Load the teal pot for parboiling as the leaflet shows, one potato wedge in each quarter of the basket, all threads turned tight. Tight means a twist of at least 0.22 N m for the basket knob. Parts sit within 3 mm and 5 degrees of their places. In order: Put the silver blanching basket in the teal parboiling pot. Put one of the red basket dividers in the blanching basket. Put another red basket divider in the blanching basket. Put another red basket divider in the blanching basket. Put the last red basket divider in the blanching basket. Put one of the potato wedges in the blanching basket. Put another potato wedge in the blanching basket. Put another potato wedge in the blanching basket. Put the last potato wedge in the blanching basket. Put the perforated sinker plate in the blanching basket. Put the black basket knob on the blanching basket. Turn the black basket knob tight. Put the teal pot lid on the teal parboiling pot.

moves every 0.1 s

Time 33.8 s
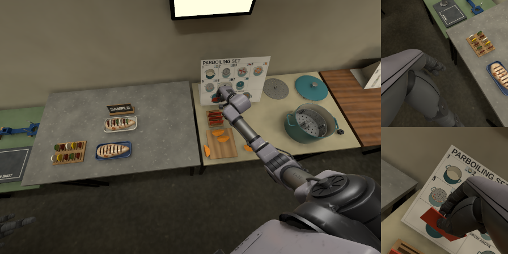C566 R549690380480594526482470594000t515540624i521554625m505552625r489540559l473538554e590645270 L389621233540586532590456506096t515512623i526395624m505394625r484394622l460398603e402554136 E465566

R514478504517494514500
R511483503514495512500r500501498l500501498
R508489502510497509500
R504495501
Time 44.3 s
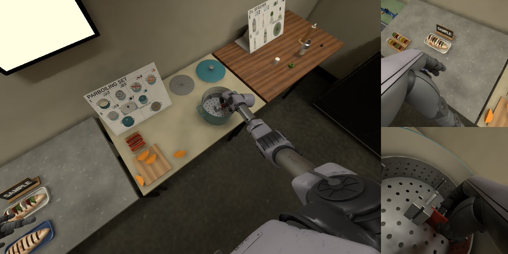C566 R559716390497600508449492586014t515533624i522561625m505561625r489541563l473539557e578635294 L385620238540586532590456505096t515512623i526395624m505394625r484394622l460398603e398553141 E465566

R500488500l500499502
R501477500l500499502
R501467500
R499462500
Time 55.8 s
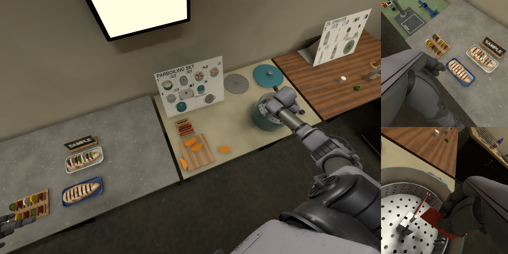C566 R634697364500600500598500517000t515540624i521554625m505553625r488542556l472540551e616624280 L383621236540586532590456506096t515512623i526395624m505394625r484394622l460398603e396554139 E465566

R499526499
R500515500
R500505500
R500501500500500500500
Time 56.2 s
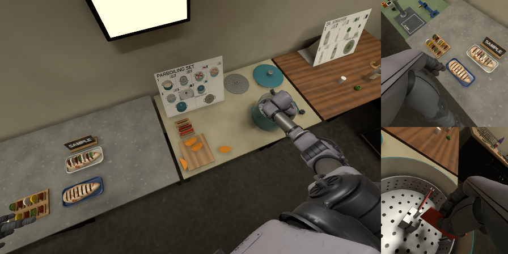C566 R634703364500600500598500518000t515540624i521554625m505553625r488542556l472540551e611628280 L383621236540586532590456506096t515512623i526395624m505394625r484394622l460398603e396554139 E465566

hold
hold
R500500499500498499500
R499500499500496498500
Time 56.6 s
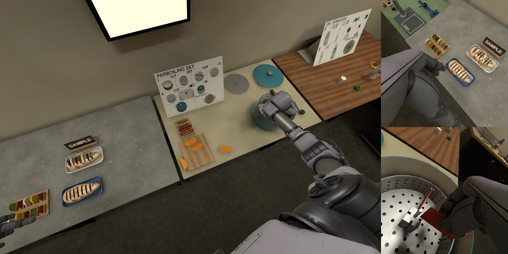C566 R634703364501600500598499520000t515540624i521554625m505553625r488542556l472540551e611628280 L383621236540586532590456506096t515512623i526395624m505394625r484394622l460398603e396554139 E465566

R498501498499496498500
R499501498499496498500
R500502499
R500503500500499500500
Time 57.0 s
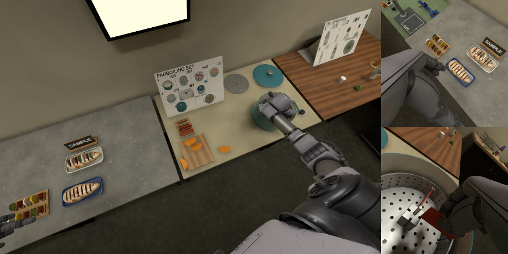C566 R634704363503600499597497524000t515540624i521554625m505553625r488542556l472540551e611629279 L383621236540586532590456506096t515512623i526395624m505394625r484394622l460398603e396554139 E465566

R499504501
R500505500
R500505499
R500505500
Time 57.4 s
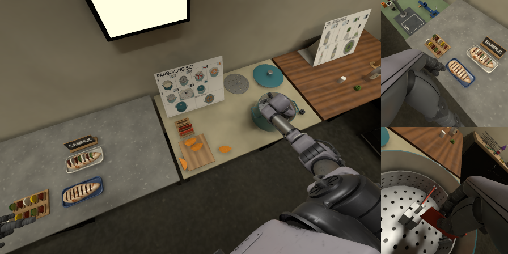C566 R633705363503600499597497524000t515540624i521554625m505553625r488542556l472540551e609630279 L383621236540586532590456506096t515512623i526395624m505394625r484394622l460398603e396554139 E465566

R500506500
R500506500
R500505500
R500505500
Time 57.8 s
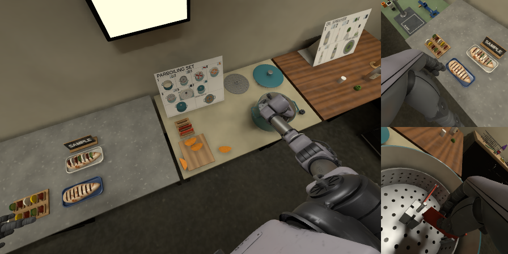C566 R634708363503600499597497524000t515540624i521554625m505553625r488542556l472540551e607631280 L383621236540586532590456506096t515512623i526395624m505394625r484394622l460398603e396554139 E465566

R500506500
R500506500
R500506500
R500506500
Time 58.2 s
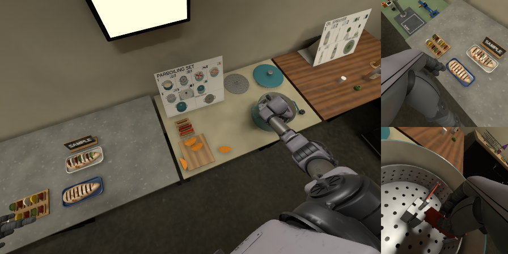C566 R634711363503600499597497524000t515540624i521554625m505553625r488542556l472540551e605632280 L383621236540586532590456506096t515512623i526395624m505394625r484394622l460398603e396554139 E465566

R500505500t500513495r500501500l500501500
R500505500
R500506500
R499506500
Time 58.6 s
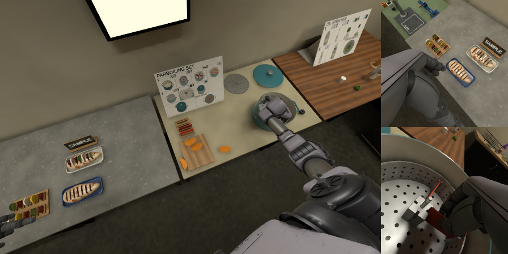C566 R634713363503600499597498524000t514541624i521554625m505553625r488543555l472540551e603633281 L383621236540586532590456506096t515512623i526395624m505394625r484394622l460398603e396554139 E465566

R500506500
R500505500
R500505500
R500506500
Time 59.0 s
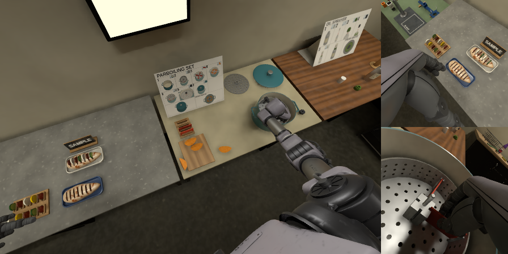C566 R634715363503600499597497524000t514541624i521554625m505553625r488543556l472540551e600634282 L383621236540586532590456506096t515512623i526395624m505394625r484394622l460398603e396554139 E465566

R500505500
R500504500
R500503500
R500502500
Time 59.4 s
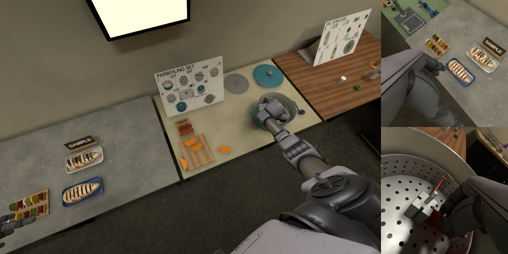C566 R633717363503600499597497524000t514541624i521554625m505553625r488543556l472540551e599635283 L383621236540586532590456506096t515512623i526395624m505394625r484394622l460398603e396554139 E465566

R500502500
R500502500
Rt502513495m500493496
R500500500
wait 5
Rt501506498i500497499m500497498
Rt500501500i500499500m500499500
Rt500499500i500501500m500501500
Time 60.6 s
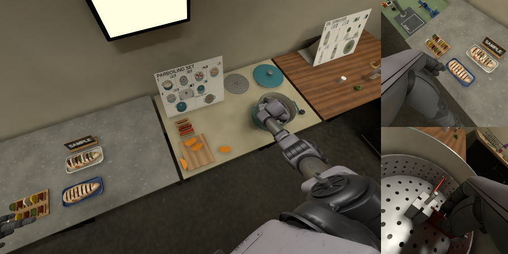C566 R634717363503600499597497524000t514539624i521555625m505554625r488543556l472540551e598635283 L383621236540586532590456506096t515512623i526395624m505394625r484394622l460398603e396554139 E465566

hold
R500500499t500499500i500501500m500501500
Ri500501500m500501500
R501500500t500495500i500505500m500505500
Rt500494500i501505500m500506500r500498504l500498504
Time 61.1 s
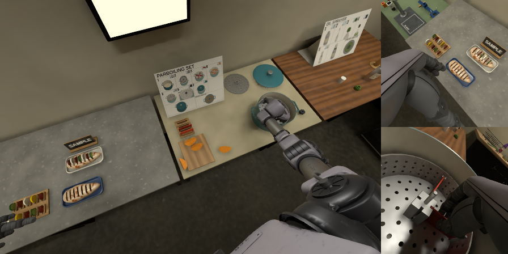C566 R634717363503600499597497524005t514537624i521557625m505556625r488543556l472540551e599635283 L383621236540586532590456506096t515512623i526395624m505394625r484394622l460398603e396554139 E465566

Rr500499505l501497505
Rr500499505l501498506
Rr500499505l500499504
Rr500499505l500500503
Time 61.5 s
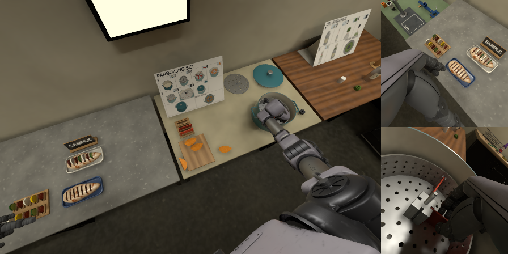C566 R634717363503600499597497524014t514532624i522561625m505561625r488541562l473538558e598634283 L383621236540586532590456506096t515512623i526395624m505394625r484394622l460398603e396554139 E465566

R500493500r500499504
R500481500
R501468500
R501461500
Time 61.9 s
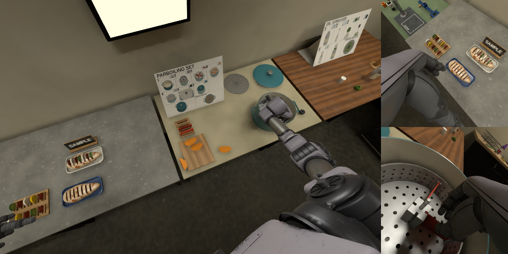C566 R634709363503600500597497524014t514532624i522561625m505561625r489540566l473538559e606632280 L383621236540586532590456506096t515512623i526395624m505394625r484394622l460398603e396554139 E465566

R496459500501498500500
R488457500502496499500
R473467499505491498500
R454481499510485496500
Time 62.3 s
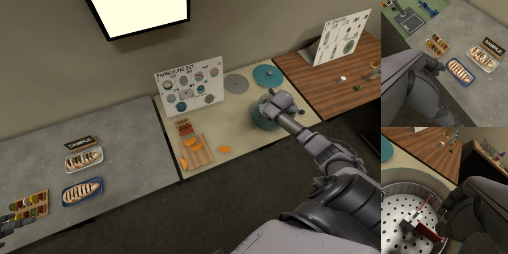C566 R629693364505600504595494530014t514532624i522561625m505561625r489540566l473538559e619624275 L383621236540586532590456506096t515512623i526395624m505394625r484394622l460398603e396554139 E465566

R441492497513480495500
R438497497514479494500
R438497498515478494500
R436497498515478494500
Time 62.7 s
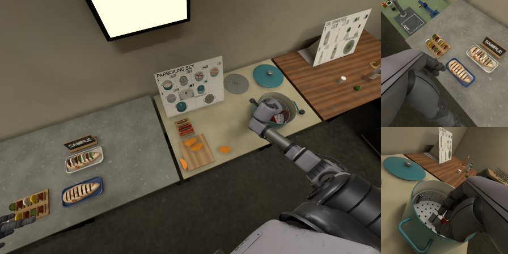C566 R604690363510596526581477554014t514532624i522561625m505561625r489540566l473538559e612634263 L383621236540586532590456506096t515512623i526395624m505394625r484394622l460398603e396554139 E465566

R440498498514479495500
R445498499513480495500
R454499499512483496500
R465500499509487497500
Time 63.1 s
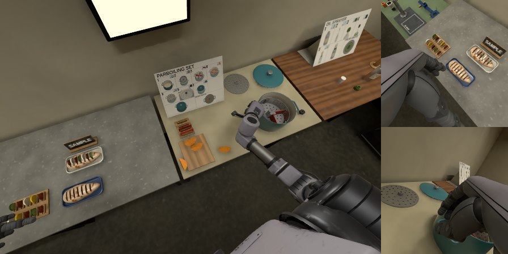C566 R580688363507589546561460568014t514532624i522561625m505561625r489540566l473538559e600644253 L383621236540586532590456506096t515512623i526395624m505394625r484394622l460398603e396554139 E465566

R479500499505492499500
hold
R498500500501499500500
hold
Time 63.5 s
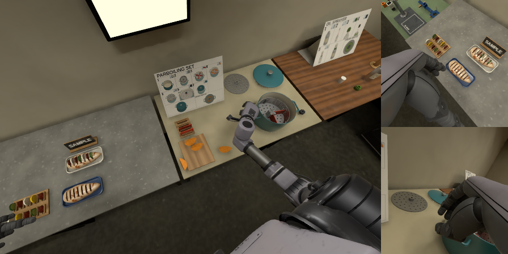C566 R575688363505586550555455570014t514532624i522561625m505561625r489540566l473538559e598645251 L383621236540586532590456506096t515512623i526395624m505394625r484394622l460398603e396554139 E465566

hold
B501499505
B505498518
B511496536
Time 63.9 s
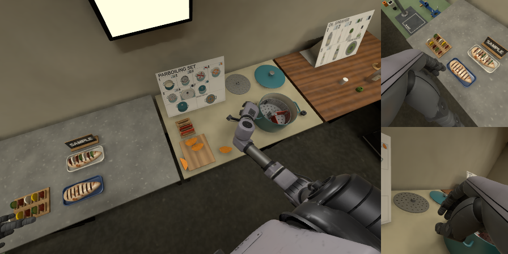C566 R573688364505586551554455571014t514532624i522561625m505561625r489540566l473538559e597645252 L383621234540586532590456507096t515512623i526395624m505394625r484394622l460398603e397554138 E465566

B516494551
B518493559
B519493561
B517494554
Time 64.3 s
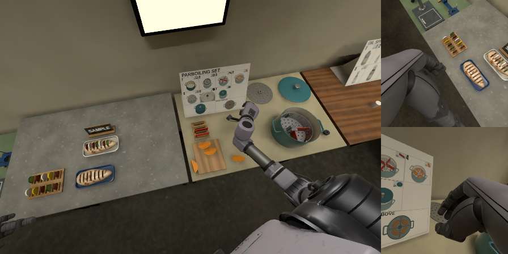C566 R572688363504586551554455571014t514532624i522561625m505561625r489540566l473538559e597645252 L383621231539586533589456508096t515512623i526395624m505394625r484394622l460398603e398555135 E465566

B512496539
B506498521
hold
hold
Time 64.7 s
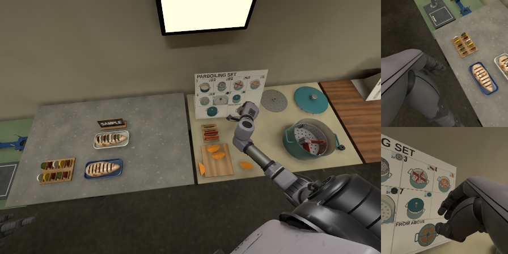C566 R575687363506586551556455570014t514532624i522561625m505561625r489540566l473538559e597644250 L382620236540586532590456505096t515512623i526395624m505394625r484394622l460398603e395553140 E465566

hold
hold
R498500499499499500500
R490502495497495499500
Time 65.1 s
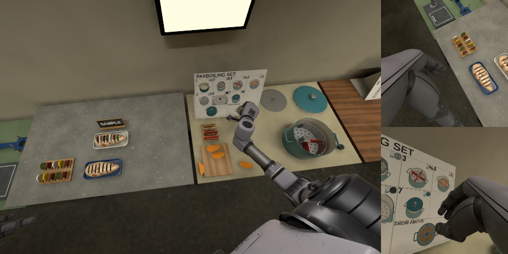C566 R574687363505586550555456571014t514532624i522561625m505561625r489540566l473538559e597643251 L382620236540586532590456505096t515512623i526395624m505394625r484394622l460398603e395553140 E465566

R479505490493491498500
R467508484489486497500
R458510481486481496500
R454510479485479496500
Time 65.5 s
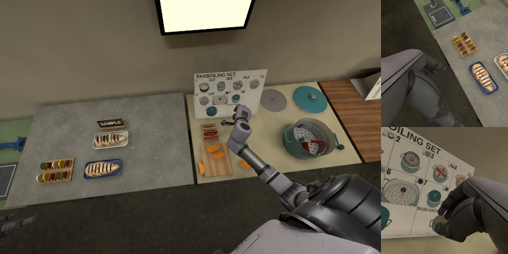C566 R561690356501593537538465586014t514532624i522561625m505561625r489540566l473538559e591646246 L382620236540586532590456505096t515512623i526395624m505394625r484394622l460398603e395552140 E465566

R452510479484478496500
R451511478483478496500
R451512478483478496500
R454514480485479496500
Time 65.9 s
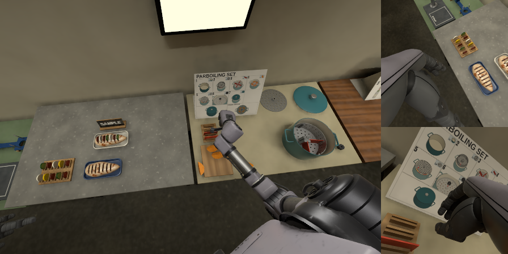C566 R540695346498599514506487599014t514532624i522561625m505561625r489540566l473538559e577650243 L382620236540586532590456505096t515512623i526395624m505394625r484394622l460398603e395552140 E465566

R461516483487483497500
R475519489491489498500
R490519495496495499500
R498513498
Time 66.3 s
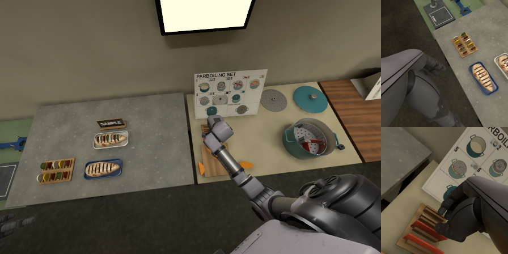C566 R529703341500600500489500599014t514532624i522561625m505561625r489540566l473538559e567651243 L382620236540586532590456505096t515512623i526395624m505394625r484394622l460398603e395553140 E465566

hold
hold
hold
R501509500
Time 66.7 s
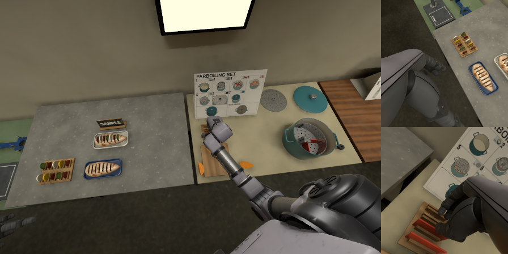C566 R528704340500600500489500599014t514532624i522561625m505561625r489540566l473538559e567651243 L382620236540586532590456505096t515512623i526395624m505394625r484394622l460398603e395553140 E465566

R500517500
R500521500
R499519501
R500516500500499500500
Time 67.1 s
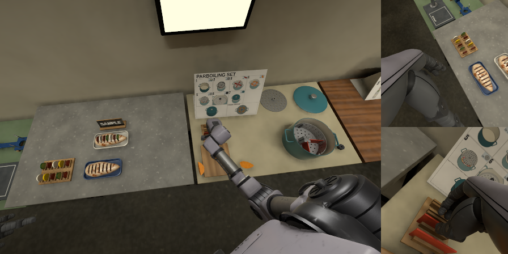C566 R528713341500600500488500599014t514532624i522561625m505561625r489540566l473538559e566651244 L382620236540586532590456505096t515512623i526395624m505394625r484394622l460398603e395553140 E465566

R500513500
R500512500
R500510500
R500506500
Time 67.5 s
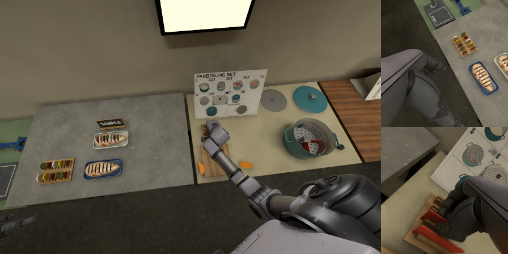C566 R528718340500600500488500599014t514532624i522561625m505561625r489540566l473538559e565651245 L382620236540586532590456505096t515512623i526395624m505394625r484394622l460398603e395553140 E465566

R500502500
hold
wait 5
R499500499
hold
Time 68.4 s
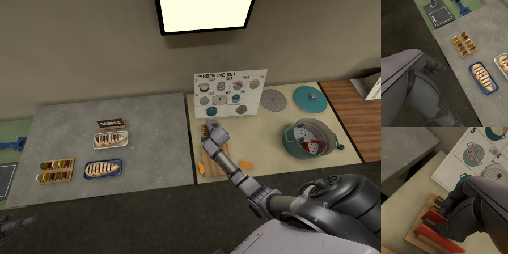C566 R528718340500600500488500599014t514532624i522561625m505561625r489540566l473538559e565651245 L382620236540586532590456505096t515512623i526395624m505394625r484394622l460398603e395553140 E465566

R500500500
hold
Rt501503500i500497500m500497500
Rt501504500i500495500m500495500
Rt500504500m500495500
Rt500504500i500495500m500495500
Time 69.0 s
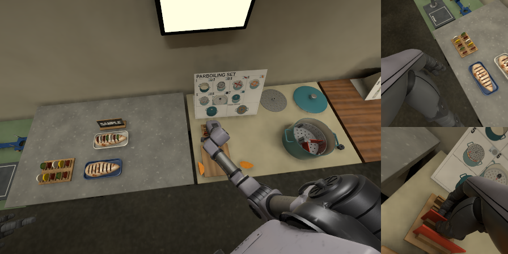C566 R528718340500600500488500599006t515536624i521557625m505557625r489540566l473538559e565651245 L382620236540586532590456505096t515512623i526395624m505394625r484394622l460398603e395553140 E465566

Rt500504500i500495500m500495500
Rt500504500i500495500m500495500
Rt500501500i500499500m500499500
Rt501506497i500498498m500498498r500500499
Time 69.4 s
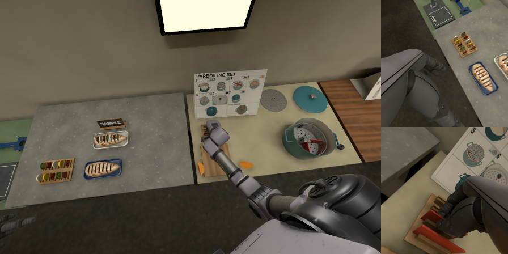C566 R528718341500600500488500599001t515537625i521553626m505553626r489540566l473538559e565651245 L382620236540586532590456505096t515512623i526395624m505394625r484394622l460398603e395553140 E465566

Rt501512496i500495498m500496497r500500497l500500497
Rt502514494i499494497m500494496
R500495500t501513496r500500497
R500485500i499493497m500493497r500500497l500500498
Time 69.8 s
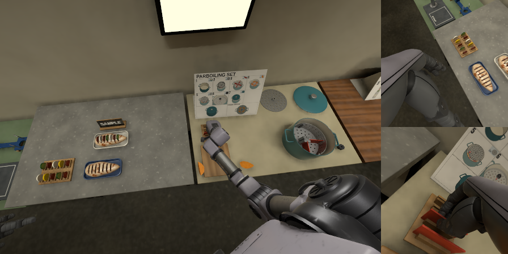C566 R528717340500600500488500599000t515540624i521553625m505553625r489540563l473538556e565651245 L382620236540586532590456505096t515512623i526395624m505394625r484394622l460398603e395553140 E465566

R500475500l500500498
R500465500r500500497l500500498
R499462498502496500500l500501498
R497464495505489499500m500494497r500501497l500501498
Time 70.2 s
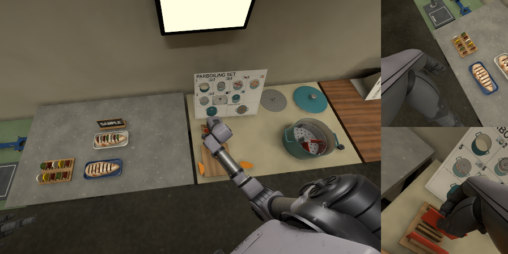C566 R528703340500600502485498599000t515540624i521553625m505553625r489540559l473538554e567651242 L382620236540586532590456505096t515512623i526395624m505394625r484394622l460398603e395553140 E465566

R496472492507483499500
R495479490509478499500r500501498l500501498
R495485490510476499500
R495488490510476500500
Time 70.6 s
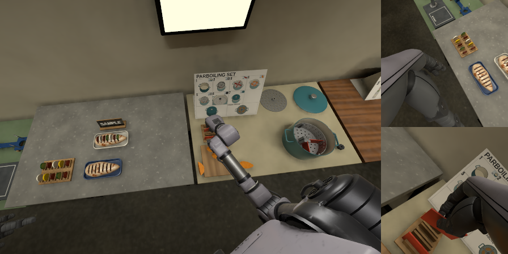C566 R526694337500599514457487589000t515540624i521553625m505553625r488542556l472539551e573650236 L382620236540586532590456505096t515512623i526395624m505394625r484394622l460398603e395553140 E465566

R495487490510476500500r500501499l500501499
R495487489510476499500
R495487489510476499500
R495487490510475500500
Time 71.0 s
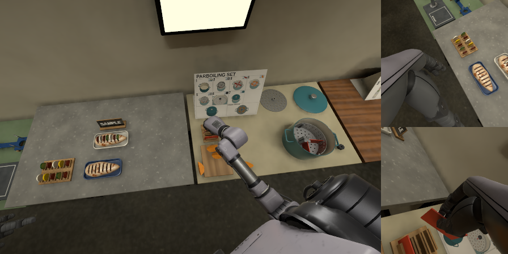C566 R523688333494596528429476566000t515540624i521553625m505553625r488543556l472540551e582648233 L382620236540586532590456505096t515512623i526395624m505394625r484394622l460398603e395553140 E465566

R496488491509476500500
R496489491509478500500
R496491493507482500500
R498493495505487500500
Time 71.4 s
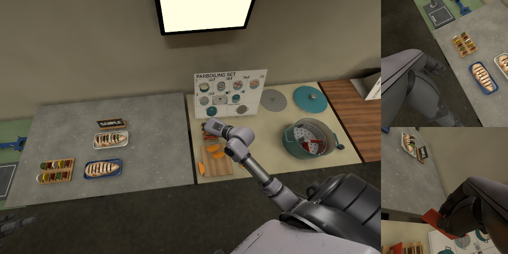C566 R521683329484591538412470536000t515540624i521553625m505553625r488543555l472540551e593645235 L382620236540586532590456505096t515512623i526395624m505394625r484394622l460398603e395553140 E465566

R499496497503492500500
hold
hold
hold
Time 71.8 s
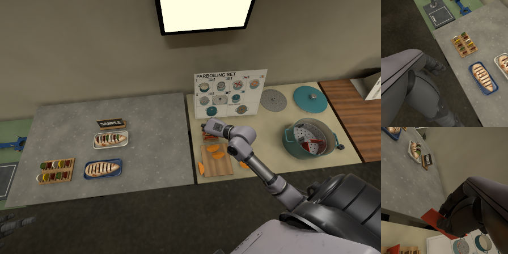C566 R521682329482590539409469529000t515540624i521553625m505553625r488543555l472540551e595644237 L382620236540586532590456505096t515512623i526395624m505394625r484394622l460398603e395553140 E465566

B499499500
B497495501
B493489503
B490484504
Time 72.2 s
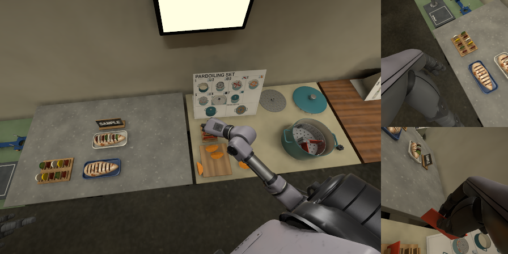C566 R521685328481590539409469528000t515540624i521553625m505553625r488543555l472540551e596647236 L383623235540586532590456506096t515512623i526395624m505394625r484394622l460398603e395556138 E465566

B486478505
B483473507
B480468508
B477463509
